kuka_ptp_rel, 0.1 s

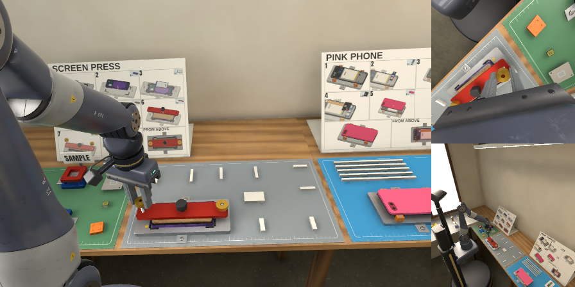R joints 22 13 118 0 49 -168, 325 -107 69, -1 0 -100, 55 83 -1, 29. Torso joints 422. Base. Camera -196 -207 596, 79 -13 -60, -20 -98 -4

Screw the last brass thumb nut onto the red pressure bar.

PTP_REL {A1 -0.20, A2 0.29, A3 0.14, A4 0.00, A5 -0.42, A6 0.20}
GRIP(22.8)
